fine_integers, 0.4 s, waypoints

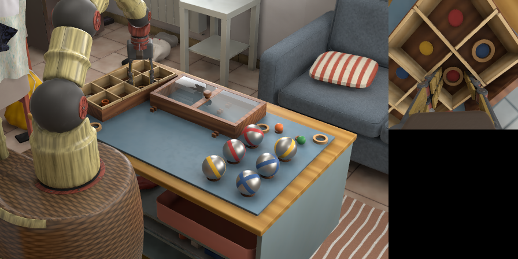R 696 326 42, -1 1 -100, 66 -75 -2, 52. Base. Camera -704 -912 1045, 68 49 -54, 58 -82 0
69640,32608,4152,-29235,-11071,118,5160,0,0,0

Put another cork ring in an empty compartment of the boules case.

69800,32472,5676,-29228,-11070,109,5172,2,-1,1
